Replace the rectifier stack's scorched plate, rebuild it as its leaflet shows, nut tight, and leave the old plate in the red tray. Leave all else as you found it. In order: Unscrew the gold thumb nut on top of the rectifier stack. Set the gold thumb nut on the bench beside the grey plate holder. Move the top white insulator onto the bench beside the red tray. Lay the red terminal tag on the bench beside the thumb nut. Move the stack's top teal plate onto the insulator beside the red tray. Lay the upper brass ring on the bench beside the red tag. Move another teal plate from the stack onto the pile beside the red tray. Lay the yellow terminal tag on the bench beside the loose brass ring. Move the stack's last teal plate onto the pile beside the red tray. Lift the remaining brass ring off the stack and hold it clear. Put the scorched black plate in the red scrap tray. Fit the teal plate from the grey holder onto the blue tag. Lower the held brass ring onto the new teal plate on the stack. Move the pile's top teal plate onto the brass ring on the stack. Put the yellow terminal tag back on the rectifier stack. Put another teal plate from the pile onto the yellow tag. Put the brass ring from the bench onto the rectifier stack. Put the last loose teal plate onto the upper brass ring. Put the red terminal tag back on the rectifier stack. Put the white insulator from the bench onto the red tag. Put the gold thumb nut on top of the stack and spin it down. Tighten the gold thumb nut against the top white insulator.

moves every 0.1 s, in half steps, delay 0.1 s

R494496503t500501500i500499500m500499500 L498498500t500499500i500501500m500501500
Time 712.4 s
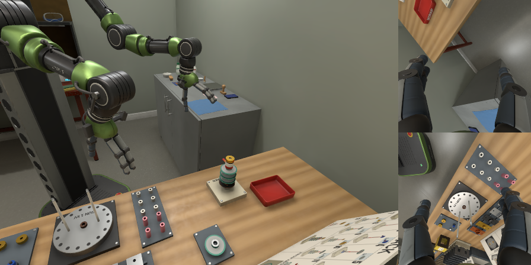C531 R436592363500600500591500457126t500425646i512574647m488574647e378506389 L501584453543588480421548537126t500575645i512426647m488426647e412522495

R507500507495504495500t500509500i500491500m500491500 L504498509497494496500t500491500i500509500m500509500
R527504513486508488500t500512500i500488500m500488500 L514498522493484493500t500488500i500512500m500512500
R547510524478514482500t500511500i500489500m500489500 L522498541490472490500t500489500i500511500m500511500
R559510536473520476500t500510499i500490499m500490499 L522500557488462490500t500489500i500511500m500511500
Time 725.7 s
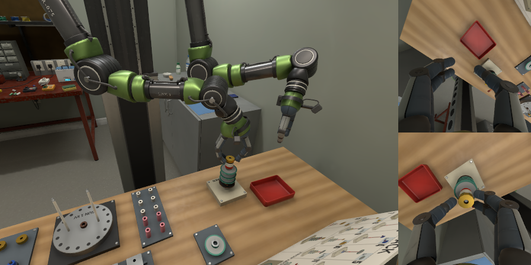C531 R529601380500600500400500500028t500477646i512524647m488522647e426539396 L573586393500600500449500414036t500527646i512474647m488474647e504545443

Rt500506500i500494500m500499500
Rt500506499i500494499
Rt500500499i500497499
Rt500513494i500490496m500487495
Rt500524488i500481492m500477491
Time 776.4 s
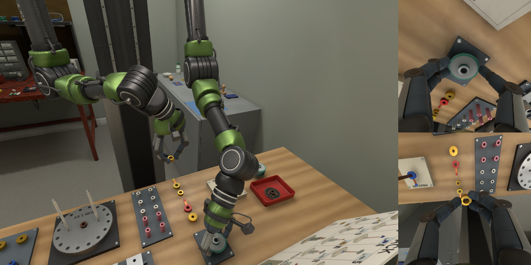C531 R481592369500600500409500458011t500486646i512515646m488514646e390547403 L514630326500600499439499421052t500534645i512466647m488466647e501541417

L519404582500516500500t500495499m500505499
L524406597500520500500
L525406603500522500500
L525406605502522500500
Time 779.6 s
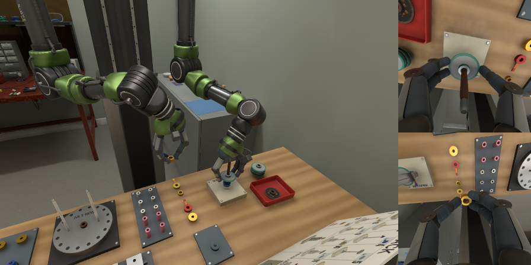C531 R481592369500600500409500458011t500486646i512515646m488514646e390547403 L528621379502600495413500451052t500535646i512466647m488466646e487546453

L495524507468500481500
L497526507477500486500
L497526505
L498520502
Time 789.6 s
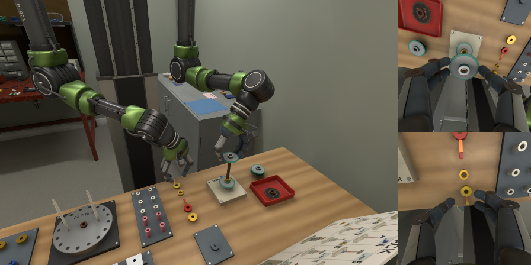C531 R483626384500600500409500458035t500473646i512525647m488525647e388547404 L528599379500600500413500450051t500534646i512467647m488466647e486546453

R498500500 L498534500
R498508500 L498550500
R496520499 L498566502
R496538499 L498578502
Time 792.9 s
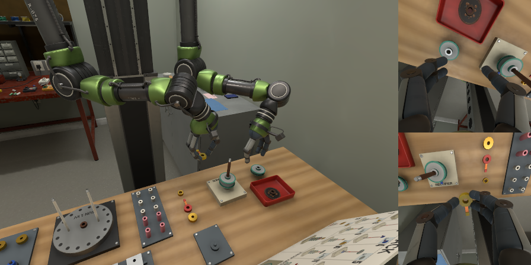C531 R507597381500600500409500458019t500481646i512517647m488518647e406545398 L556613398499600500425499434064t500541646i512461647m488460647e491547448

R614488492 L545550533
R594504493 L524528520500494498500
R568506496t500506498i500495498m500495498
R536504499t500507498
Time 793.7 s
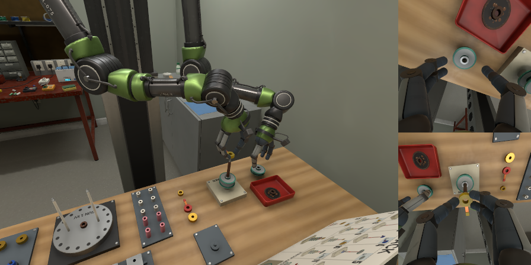C531 R528596380500600500409500458018t500482646i512517647m488518647e428538394 L563621404500600500429500430064t500541646i512461647m488460647e497546446

hold
R498498500
hold
R496506501500502500500
R496514501
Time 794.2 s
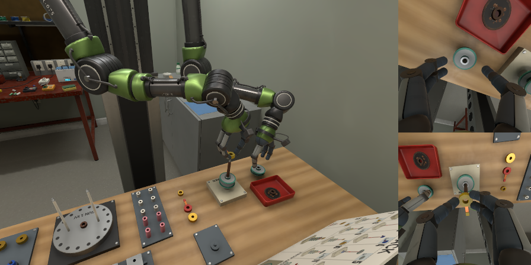C531 R529596380500600500409500458018t500482646i512517647m488518647e428538394 L564621404500600500429500430064t500541646i512461647m488460647e497546446

R498522500500504500500
R498524500
R498526500
R498530500 L498500500
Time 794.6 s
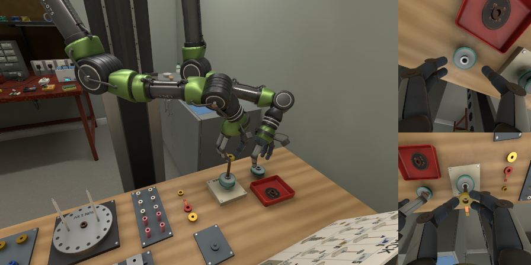C531 R529599380500600500408500460018t500482646i512517647m488518647e428538394 L563621404500600500429500430064t500541646i512461647m488460647e497546446

R496544501 L498508500
R496558501 L498518500
R496570503 L498536500
R498572500 L498548500
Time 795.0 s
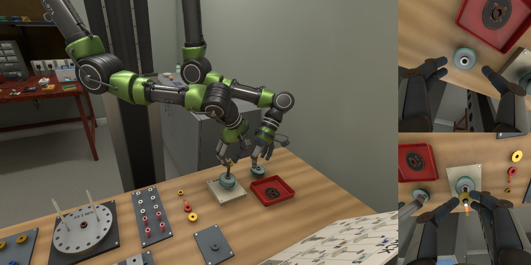C531 R529605380500600500408500460018t500482646i512517647m488518647e429537393 L564623404500600500429500430064t500541646i512461647m488460647e497546446

R498562500 L498548500
R498546500 L498538500
R496526501 L498524500
hold
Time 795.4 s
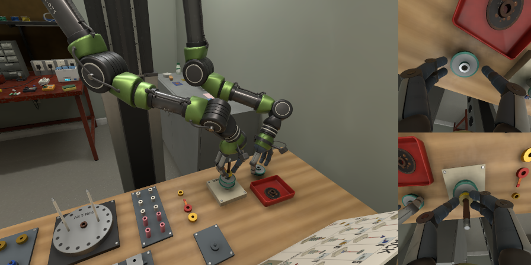C531 R529616380500600500408500460018t500482646i512517647m488518647e432536393 L564630404500600500429500430064t500541646i512461647m488460647e499546445

R496504503
hold
hold
hold
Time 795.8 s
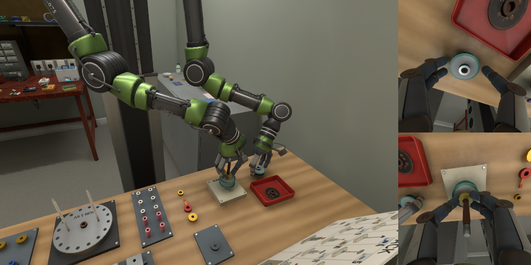C531 R529617380500600500408500460018t500482646i512517647m488518647e432536393 L564632404500600500429500430064t500541646i512461647m488460647e500546445

R496500501t500504499i500497499m500497499 L498498500500498500500t500495500i500505500m500505500
Rt500499500i500499500m500499500
R496498501t500498500i500501500m500501500 Lt500495500i500505500m500505500
R496496503t500497500i500503500m500503500 L498498500500502500500t500495500i500505500m500505500
R498482502t500496500i500504500m500504500 Lt500495500i500505500m500505500
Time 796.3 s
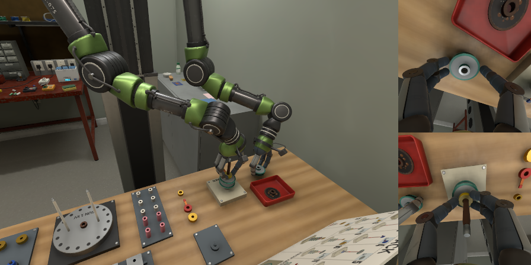C531 R529617380500600500408500460020t500480646i512517647m488518647e432536393 L564632404500600500430500429056t500537646i512465647m488464647e500546445

R498464502i500504500m500504500 L498494500t500498500i500505500m500505500
R498432500m500502500 L498482502t500498500i500501500m500501500
R496406501 L496462501t500494498i500503499m500504499
R494392499 L484434493500502500500t500493498i500503499
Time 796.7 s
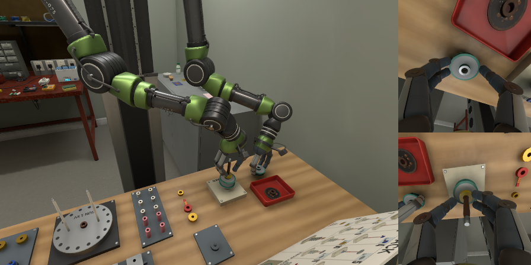C531 R529613380500600500408500460028t500477646i512521647m488522647e430537393 L564631404500600500429500430052t500536646i512467647m488467647e500546445

R484396499 L470410483500506500500i500505499m500505499
R461422497 L452396470500510500500
R434454494500498500500 L438390460500512500500
R409498490 L429388456500514500500
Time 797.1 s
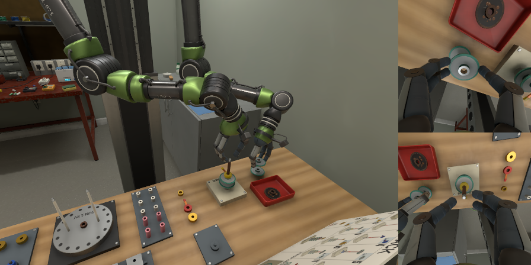C531 R527597380501600500408501460029t500476646i512522647m488522647e426539394 L560619401500600500427500432051t500534645i512467647m488466647e495546447

R396532488 L422390451500516500500
R396562488 L415400446500518500500
R401582490 L408418439500520502500
R405594491500498502500 L399450435500520502500
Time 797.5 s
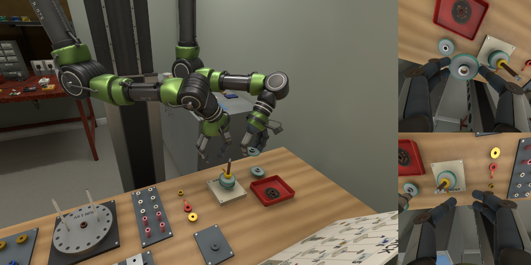C531 R512599378501600500409501459029t500476646i512522647m488522647e413544396 L549601393501600500421501438051t500534645i512467647m488466647e489547450

R407598490 L396478433500522502500
R409596490 L411498445498518500500
R413590491 L432506460498514500500
R430574494 L459506477
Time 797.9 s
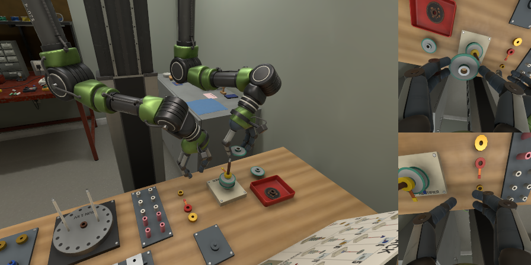C531 R497615376500600501409500458029t500476646i512522647m488522647e401546399 L533595383501600501415501448051t500534645i512467647m488466647e487546453

R447554497 L479502487
R469530499
hold
hold
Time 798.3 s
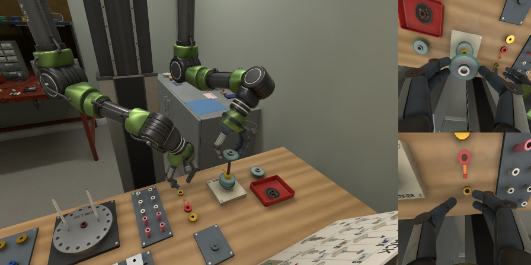C531 R487625375500600501409500458029t500476646i512522647m488522647e395546401 L528596380500600500413500450051t500534645i512467647m488466647e486546453

R498500500
R498500500
hold
L498504502
L498516502
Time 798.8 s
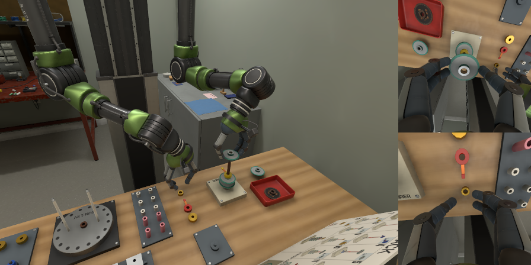C531 R487626375500600500409500458029t500476646i512522647m488522647e395546401 L528596379500600500413500450051t500534645i512467647m488466647e487546453

L500526500
L500530500
R498504500 L500532500
R498512500 L498536502
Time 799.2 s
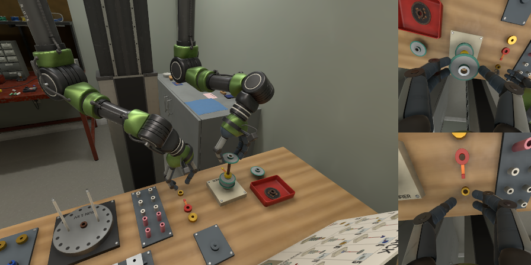C531 R487626375500600500409500458029t500476646i512522647m488522647e395546401 L528600379500600500413500450051t500534645i512467647m488466647e487546453

R498528500 L498548502
R498546500498500498500 L496566503
R498552500 L498572500
R498546502 L498566500
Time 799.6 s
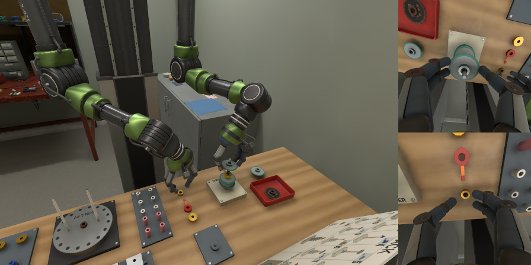C531 R487631375500600500409500458029t500476646i512522647m488522647e396546401 L528609379500600500413500450051t500534645i512467647m488466647e487546453

R498532500 L498548500
R498518500
hold
hold
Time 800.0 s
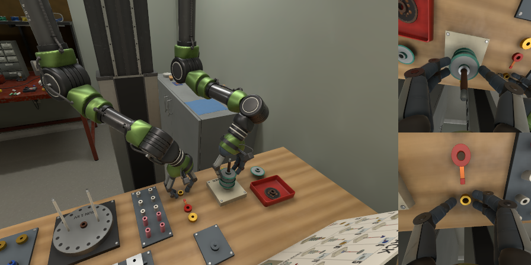C531 R487636375500600500409500458028t500476646i512522647m488522647e398546400 L528617379500600500413500450051t500534645i512467647m488466647e487546452

Rt500500499
Rt500501499
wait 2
R498500502500498500500t500504500i500495500m500495500 L498498502t500497500i500503500m500503500
R500500502500496500500 Lt500501500i500501500m500501500
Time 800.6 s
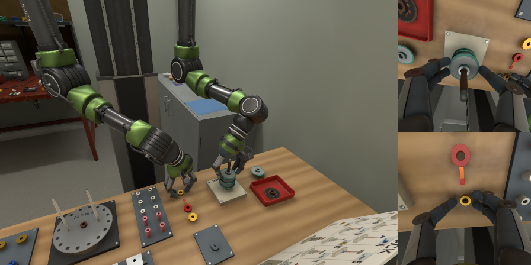C531 R487636375500600499409500458027t500477645i512522647m488522647e398546400 L528617379500600500413500450051t500534645i512467647m488466647e487546452

Rt500504500i500495500m500495500 L498496502t500502500i500498500m500498500
R500500502500500500500t500504500i500495500m500495500 L498492502t500503500i500497500m500497500
R498500500500502500500t500504500i500495500m500495500 L498478500t500503500i500495500m500495500
Rt500504500i500495500m500495500 L498458500t500504500i500494500m500495500
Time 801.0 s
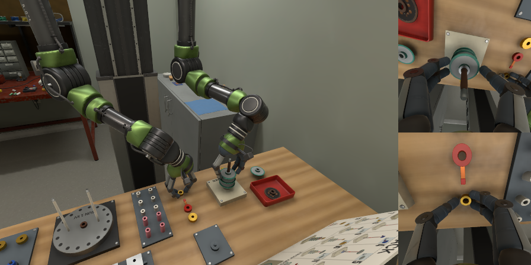C531 R487636375500600500410500457017t500482645i512516647m488517647e398546399 L528616379500600500413500450055t500537645i512465647m488464647e487546453

Rt500504501i500495500m500494500 L498424500
R498496502t500499500i500499500m500497500 L500396502
R498482502t500503499i500497499m500497499 L510390510500498500500i500499500
R500462502t500506497i500495498m500496498 L526406520500494502500
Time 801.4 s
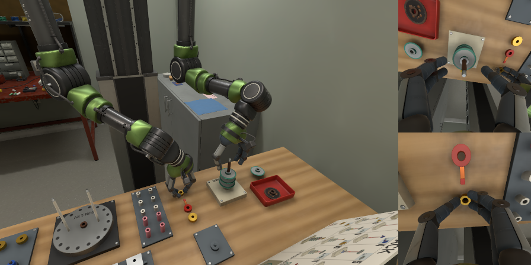C531 R487636375500600500409500458013t500483646i512513647m488514647e398546400 L528604379500600500413500450063t500540645i512460647m488460647e486546453

R515428503t500510496i500494497m500495497 L551444537500488502500
R531400504i500494497 L575484554500484500500
R552380507i500493497m500494498 L587530564502482500500
R565374511 L591566567502480500500
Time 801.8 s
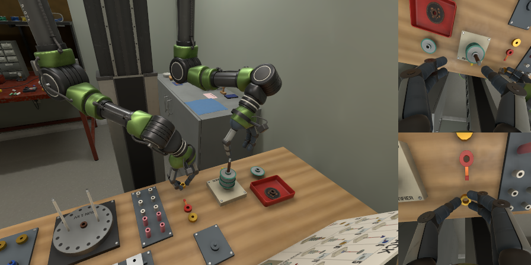C531 R490624375500600500409500458010t500486645i512513646m488513646e396546400 L537596385500600499417499445063t500540645i512460647m488460647e487546452

R573372511 L589590565502480500500
R577376512 L589600563500482498500
R588384513 L584602562500482498500
R598400513 L580598559500482498500
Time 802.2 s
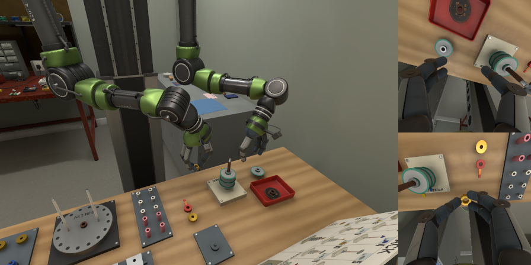C531 R502604377500600499409500458010t500486645i512513646m488513647e403546399 L552610395499600500423499436063t500540645i512460647m488460647e490547449

R613436516 L564580549502486498500
R619472517 L547558536502490498500
R604496516 L526534522
R579504512
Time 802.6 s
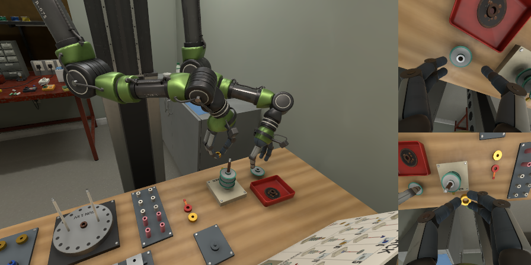C531 R520595379500600499409499458010t500486645i512513646m488513647e419542395 L563623403499600500428500430063t500540645i512460647m488460647e497546446

R546504508 L501504506
hold
hold
hold
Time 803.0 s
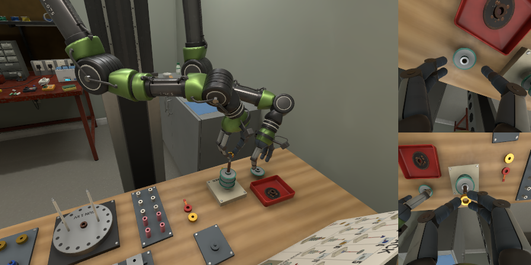C531 R528595380500600500409499458010t500486645i512513646m488513647e428538394 L563624404500600500429500430063t500540645i512460647m488460647e498546446

hold
hold
hold
R496508501
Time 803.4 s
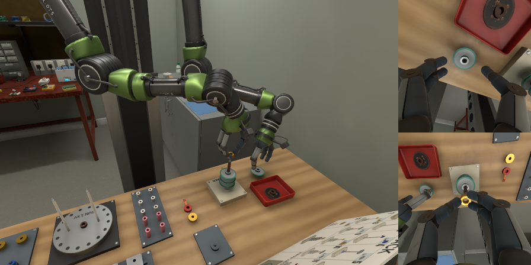C531 R529595380500600500409500458010t500486645i512513646m488513647e429538394 L564624404500600500429500430063t500540645i512460647m488460647e498546446

R496516499
R494524499
R496526501 L498500500
R498528500 L498508500
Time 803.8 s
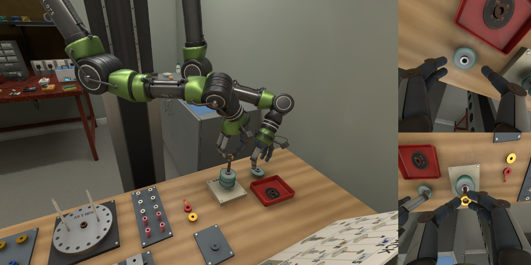C531 R528598380500600500409500458010t500486645i512513646m488513647e428538394 L563624404500600500429500430063t500540645i512460647m488460647e498546446

R498534502 L498518500
R498548502 L498536500500498500500
R496560501 L498548500
R496558501 L498548502
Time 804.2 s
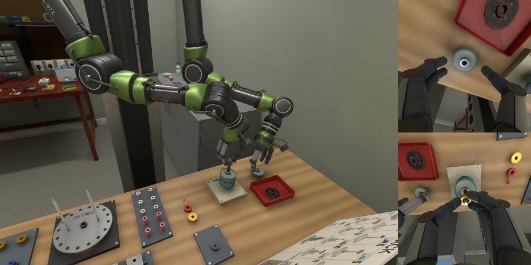C531 R529605380500600500409500458010t500486645i512513646m488513647e429537393 L564628404500600500429500430063t500540645i512460647m488460647e499546446

R496546501 L496540503
R496528501 L496524503
hold
L498502500
